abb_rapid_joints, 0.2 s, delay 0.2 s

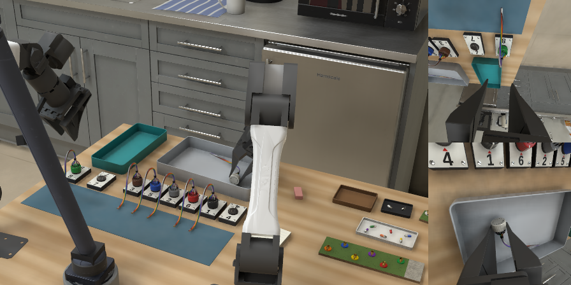R joints 12 40 75 60 67 12, 448 -142 25, -1 40 -92, 0 92 40, 24. L joints 12 -20 124 43 89 -5, 334 242 126, 54 -13 -83, 28 96 3, 42. Camera -740 -488 778, 83 28 -47, 33 -95 1
T_ROB_R: MoveAbsJ [11.8,40.5,75.0,60.3,66.9,12.3], vmax, fine, tool0;
T_ROB_R: g_MoveTo 23.7;
T_ROB_L: MoveAbsJ [11.9,-20.0,123.6,42.8,88.9,-4.6], vmax, fine, tool0;
T_ROB_L: g_MoveTo 42.0;

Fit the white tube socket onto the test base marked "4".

T_ROB_R: MoveAbsJ [13.6,25.2,85.0,55.1,78.3,19.7], vmax, fine, tool0;
T_ROB_R: g_MoveTo 13.7;
